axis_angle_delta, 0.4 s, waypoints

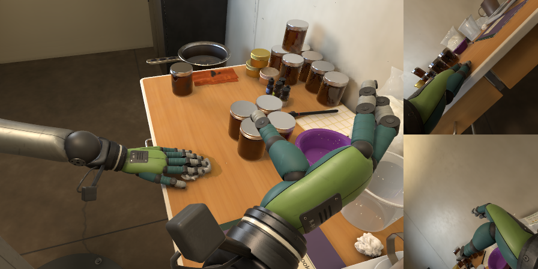R 538 -277 1001, 55 83 9, 75 -54 39, 96, tips 15 -12 123, 21 106 124, 4 106 125, -13 107 122, -28 104 102. L 442 -34 632, 37 -8 -93, -84 40 -37, 29, tips 56 -104 74, 22 -143 96, -1 -153 102, -18 -144 97, -39 -121 88. Camera 314 -427 1181, 36 64 -68, 87 -49 1

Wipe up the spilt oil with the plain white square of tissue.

right position: 0.1 0.0 -0.1
left position: 3.3 1.0 -0.8; rotation: 0.52 0.82 -0.24 3.2; gripper: 1.5; thumb: 0.0 0.0 0.0; index: 0.8 0.8 0.8; middle: 0.9 0.8 0.8; ring: 0.0 -0.1 0.0; little: 0.0 -0.2 -0.3
